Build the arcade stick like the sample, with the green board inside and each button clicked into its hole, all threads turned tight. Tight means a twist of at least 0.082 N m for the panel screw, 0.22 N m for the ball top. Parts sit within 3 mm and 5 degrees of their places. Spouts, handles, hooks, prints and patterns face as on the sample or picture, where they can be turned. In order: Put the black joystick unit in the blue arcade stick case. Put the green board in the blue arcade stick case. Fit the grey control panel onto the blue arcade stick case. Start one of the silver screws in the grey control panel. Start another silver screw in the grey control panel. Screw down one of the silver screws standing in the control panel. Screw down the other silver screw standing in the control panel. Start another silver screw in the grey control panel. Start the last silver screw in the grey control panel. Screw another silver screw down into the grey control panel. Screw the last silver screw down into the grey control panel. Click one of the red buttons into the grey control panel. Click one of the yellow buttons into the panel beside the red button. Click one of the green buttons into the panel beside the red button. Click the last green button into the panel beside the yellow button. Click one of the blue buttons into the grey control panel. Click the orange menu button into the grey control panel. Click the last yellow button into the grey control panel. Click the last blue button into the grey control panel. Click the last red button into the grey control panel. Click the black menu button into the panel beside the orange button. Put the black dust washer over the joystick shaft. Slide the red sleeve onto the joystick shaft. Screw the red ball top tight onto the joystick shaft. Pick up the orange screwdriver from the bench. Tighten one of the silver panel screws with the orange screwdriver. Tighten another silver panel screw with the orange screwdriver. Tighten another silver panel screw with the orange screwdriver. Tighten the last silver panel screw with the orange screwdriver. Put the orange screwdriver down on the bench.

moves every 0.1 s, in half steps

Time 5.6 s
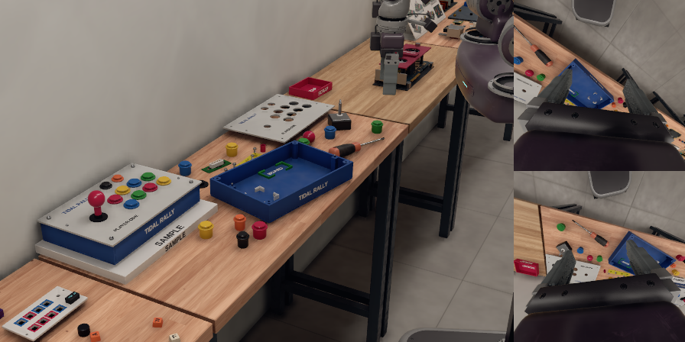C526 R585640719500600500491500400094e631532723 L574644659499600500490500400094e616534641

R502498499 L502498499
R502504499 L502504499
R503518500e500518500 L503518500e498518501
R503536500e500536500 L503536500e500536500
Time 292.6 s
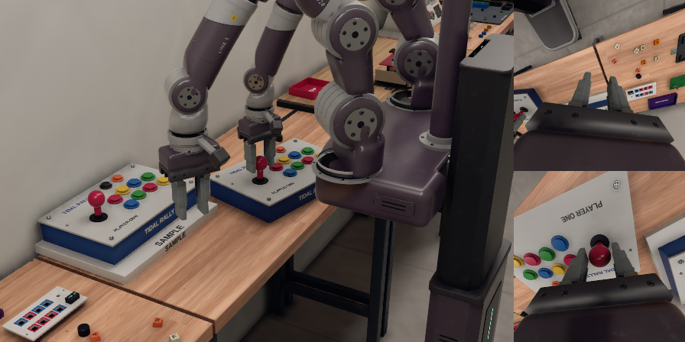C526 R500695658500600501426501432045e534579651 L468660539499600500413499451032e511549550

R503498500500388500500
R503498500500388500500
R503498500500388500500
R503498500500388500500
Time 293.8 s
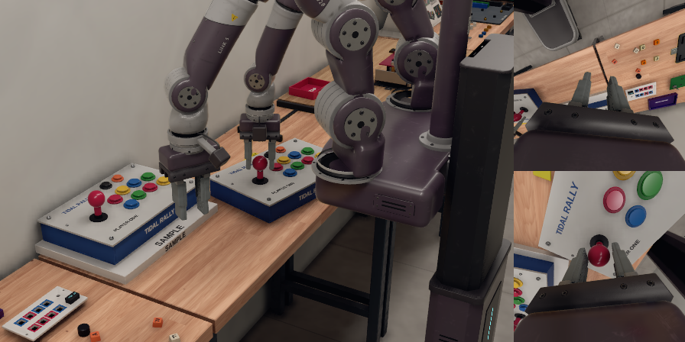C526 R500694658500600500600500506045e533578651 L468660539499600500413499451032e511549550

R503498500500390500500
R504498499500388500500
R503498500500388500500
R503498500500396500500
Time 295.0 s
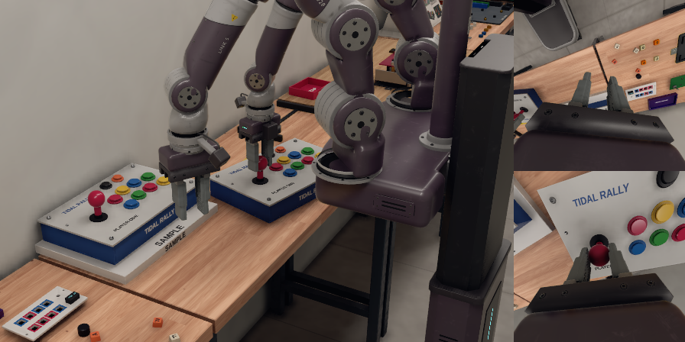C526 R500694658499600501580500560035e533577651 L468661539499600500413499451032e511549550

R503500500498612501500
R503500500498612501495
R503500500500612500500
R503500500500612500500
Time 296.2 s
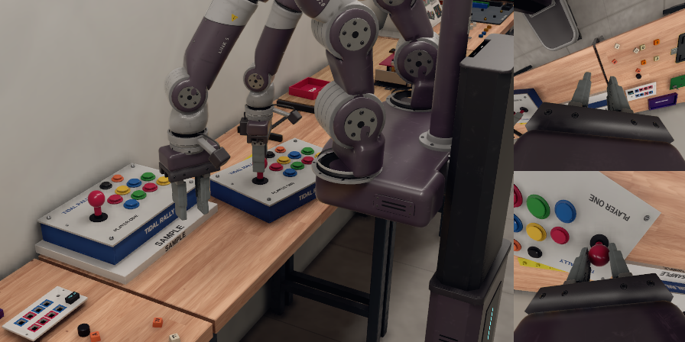C526 R500694658500600500477500403035e533578651 L468661540499600500413499451032e511549550

R504502502502612499500
R504502502502612499500
R503502500502610499500
R503502500502610499500
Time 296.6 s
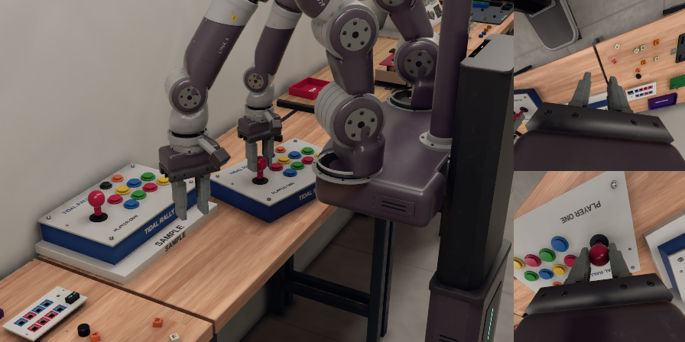C526 R499694658500600500413500450035e533578651 L468660539499600500413499451032e511549550

R504502502500612500500
R504504502500612500500
R503504500502612499500
R503504500500612500500
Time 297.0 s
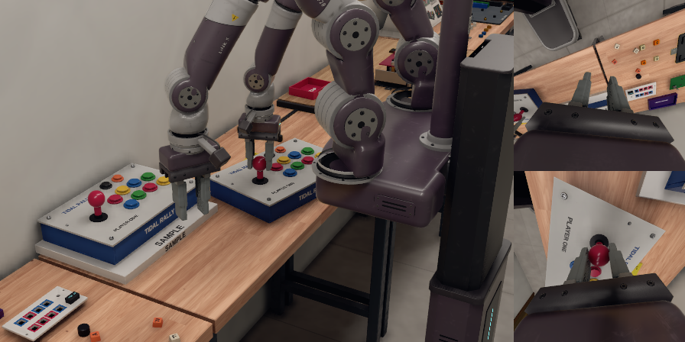C526 R500695658500600501405500530035e532578651 L468660539499600500413499451032e511549550

R503504500499612498500
R503504500499610498500
R504504499500610500500
R504504499500612500500
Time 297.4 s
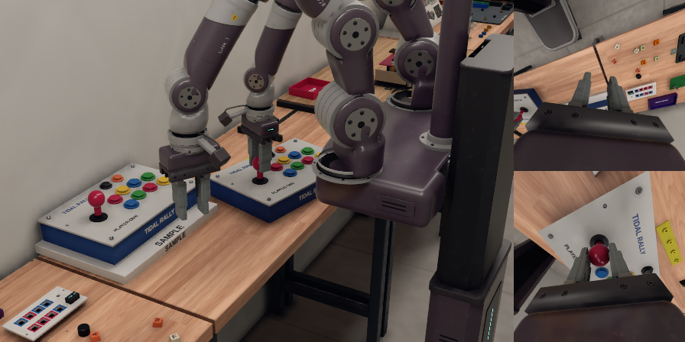C526 R500695658500600500456500590035e532578651 L468660539499600500413499451032e511549550

R503504500498604501500
R503504500498566501500
R503504500500526500500
hold
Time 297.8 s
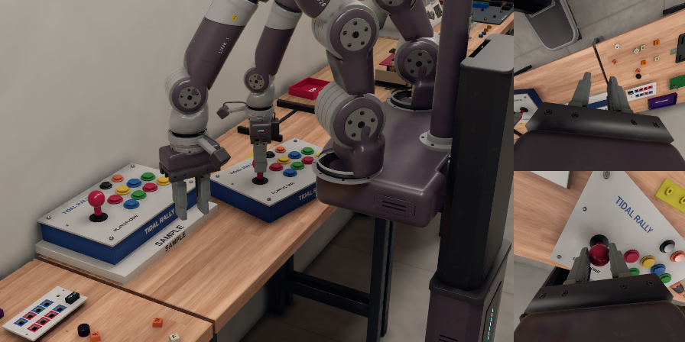C526 R499695658500600500495500600035e532578651 L468660539499600500413499451032e511549550

hold
R503504500499454498510
R504504499499408498500
R503500500500388500500
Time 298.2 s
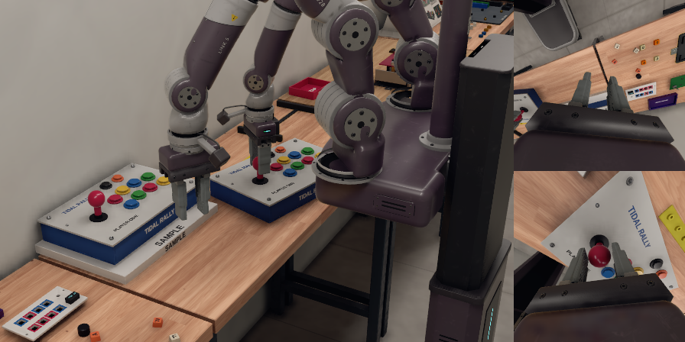C526 R500695658500600500455500589045e532578651 L468661540499600500413499451032e511549550

R503498500498388501500
R503498500498388501500
R503498500500388500500
R503498500500388500500
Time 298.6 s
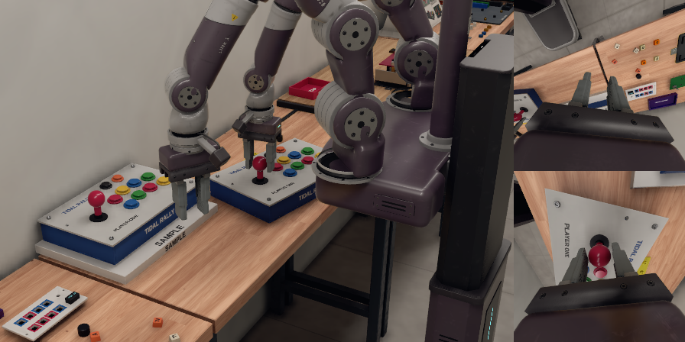C526 R500695658500600500404500527045e532578651 L468660539499600500413499451032e511549550

R503498500500388500500
R503498500500390500500e506504498 Le500498500
R503498500500390500500
R503498500500388500500
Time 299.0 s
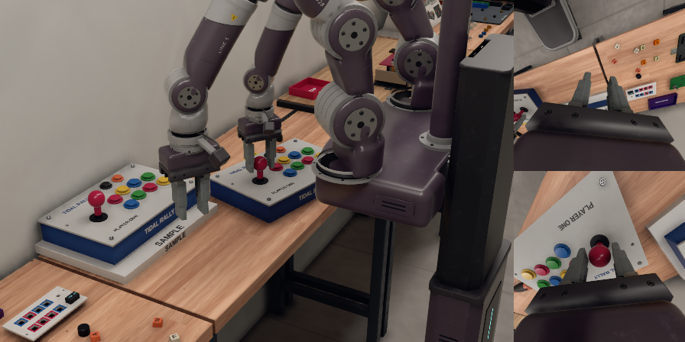C526 R500695658500600500414501449045e533578651 L468660539499600500413499451032e510548550

R503498500500388500500
R503498500500388500500
R503498500500388500500
R501498502500388500500
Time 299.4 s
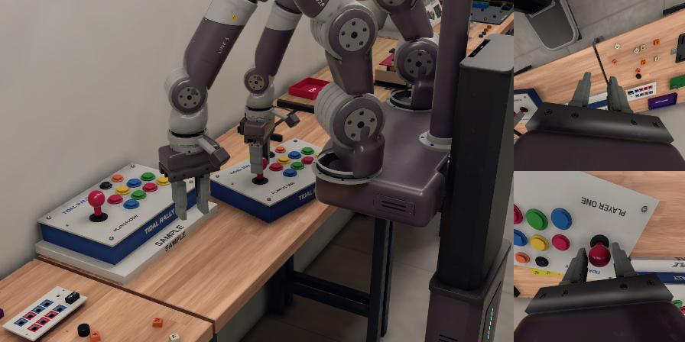C526 R500695658500600501479501402045e533578651 L468660539499600500413499451032e510548550

R503498500500390500500
R503498500500390500500
R503498500500388500500
R503498500500388500500
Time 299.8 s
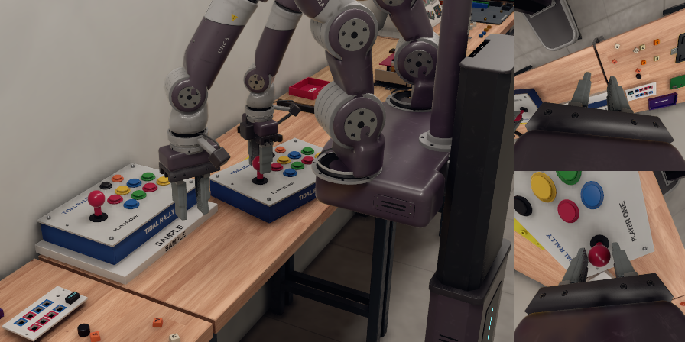C526 R500695658500600501557501418045e533578651 L468660539499600500413499451032e510548550

R503498500500388500500
R503498500500388500500
R503498500500388500500
R503498500500390500500
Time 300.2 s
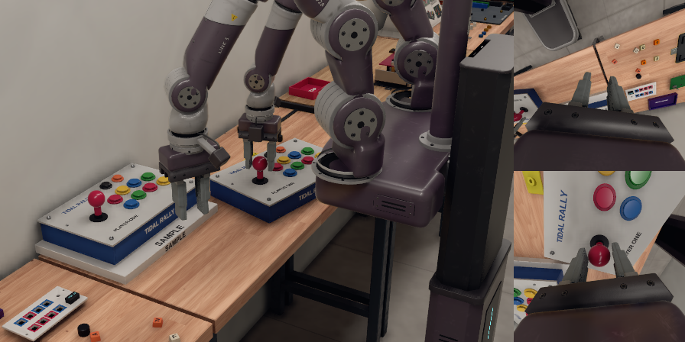C526 R500695658500600500599500485045e533578651 L468660539499600500413499451032e510548550

R503498500500390500500
R503498500500388500500
R503498500500388500500
R503498500500388500500
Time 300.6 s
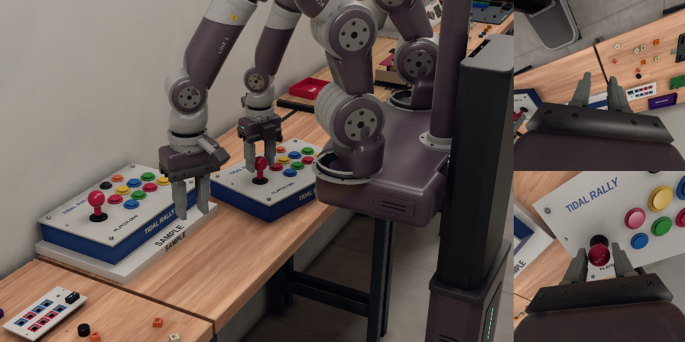C526 R500695658500600500579500562045e532578651 L468660539499600500413499451032e510548550

R503498500498396501500
R503498500498434501500
R503498500500476500500
hold
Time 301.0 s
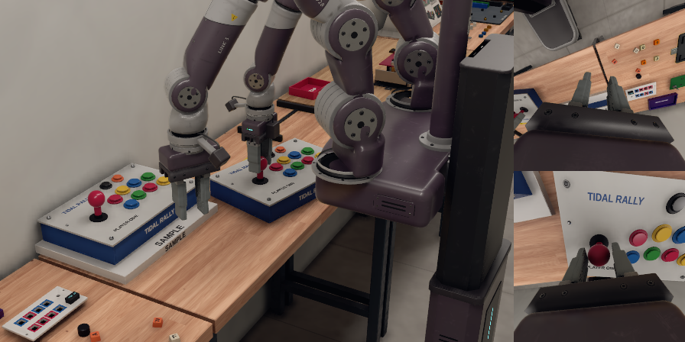C526 R500694658500600500548500588045e532577651 L468660540499600500413499451032e510548550

hold
R502500499500546500486
R503500500500590500500
R503500500501610502500
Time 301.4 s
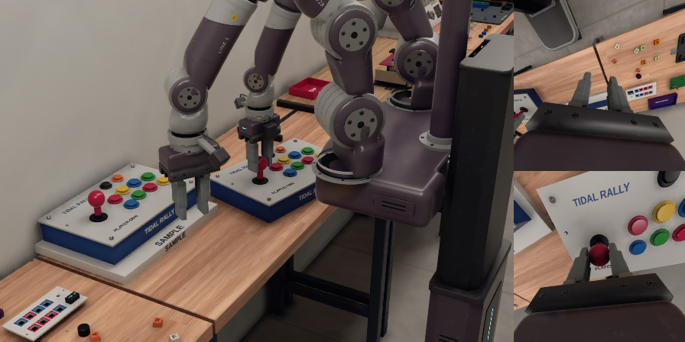C526 R500695658500600500580500560036e532578651 L468661539499600500413499451032e510548550

R503500500501612502500
R503500500500612500500
R503500500500612500494
R503500500500612500500
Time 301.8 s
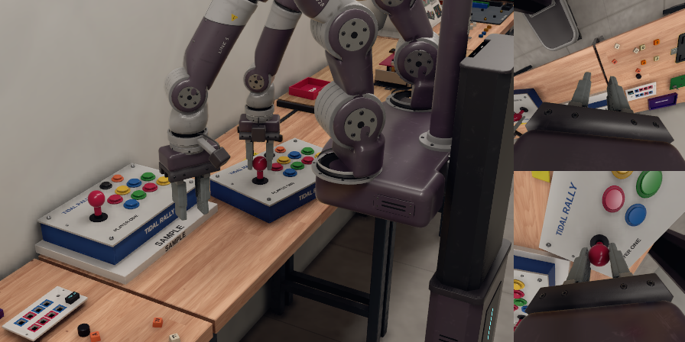C526 R500695658500600501599500483036e532578651 L468661539499600500413499451032e510548550

R503500500500612500500
R503500500500612500500
R503500500500610500500
R503500500500610500500
